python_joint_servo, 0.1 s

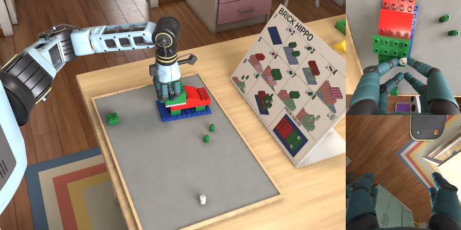R joints -14 133 28 98 132 -92 -66, 413 -322 347, 0 0 -100, 0 100 0, 112, tips 19 -66 131, 19 66 131, -19 66 131, -19 -66 131. L joints -49 59 60 109 -108 104 -58, 265 557 100, -1 1 -100, 65 -76 -2, 13, tips 18 14 131, 19 -15 131, -19 -5 131, -19 8 131. Torso joints 580. Base. Camera 584 -305 913, -23 68 -70, 94 33 0
right.servo_j([-0.246, 2.313, 0.490, 1.703, 2.305, -1.612, -1.146])
right.gripper.move(0.112)
right.move_thumb(0.019, -0.066, 0.131)
right.move_index(0.019, 0.066, 0.131)
right.move_middle(-0.019, 0.066, 0.131)
right.move_ring(-0.019, -0.066, 0.131)
left.servo_j([-0.857, 1.029, 1.050, 1.904, -1.881, 1.811, -1.019])
left.gripper.move(0.013)
left.move_thumb(0.018, 0.014, 0.131)
left.move_index(0.019, -0.015, 0.131)
left.move_middle(-0.019, -0.005, 0.131)
left.move_ring(-0.019, 0.008, 0.131)
torso.move(0.580)
base.move(0.000, 0.000, 0.000)

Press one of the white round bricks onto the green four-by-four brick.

left.servo_j([-0.856, 1.033, 1.053, 1.903, -1.878, 1.816, -1.018])
left.gripper.move(0.021)
left.move_thumb(0.018, 0.019, 0.131)
left.move_index(0.019, -0.020, 0.131)
left.move_middle(-0.019, -0.010, 0.131)
left.move_ring(-0.019, 0.013, 0.131)
